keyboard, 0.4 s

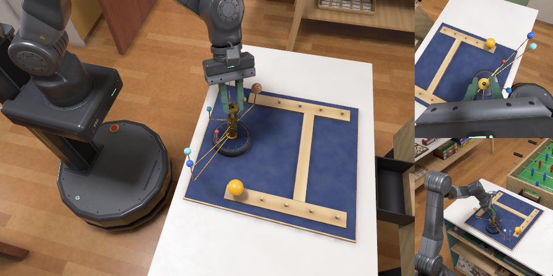R 39 583 431, 11 87 -48, -97 0 -23, 25. Camera 758, -3 86 51, 100 4 0

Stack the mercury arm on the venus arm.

> d1 f25 s1 x25
